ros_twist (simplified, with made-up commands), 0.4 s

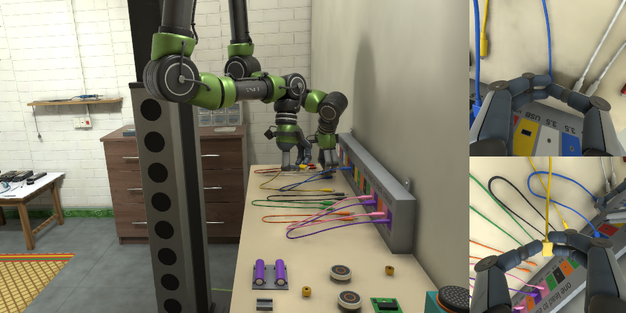R 291 -45 896, 29 28 -92, 44 81 38, 8, tips 0 -15 128, 12 8 130, -12 12 130. L 373 135 820, 4 -15 -99, -32 94 -16, 0, tips 0 5 127, 12 -4 131, -12 -4 131. Base. Camera 321 -1067 1225, -21 94 -27, 98 20 -5

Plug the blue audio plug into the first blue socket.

right_twist: {linear: {x: 0.000, y: 0.000, z: 0.000}, angular: {x: 0.00, y: 0.00, z: 0.00}}
right_gripper: {position: 0.000}
right_thumb: {thumb_x: 0.000, thumb_y: 0.000, thumb_z: 0.000}
right_index: {index_x: 0.000, index_y: 0.000, index_z: 0.000}
right_middle: {middle_x: 0.000, middle_y: 0.000, middle_z: 0.000}
left_twist: {linear: {x: 0.011, y: 0.004, z: 0.043}, angular: {x: 0.26, y: 0.09, z: 0.17}}
left_gripper: {position: 0.019}
left_thumb: {thumb_x: 0.000, thumb_y: 0.030, thumb_z: 0.001}
left_index: {index_x: 0.000, index_y: -0.033, index_z: 0.000}
left_middle: {middle_x: 0.000, middle_y: -0.032, middle_z: 0.000}
cmd_vel: {linear: {x: 0.000, y: 0.000}, angular: {z: 0.000}}
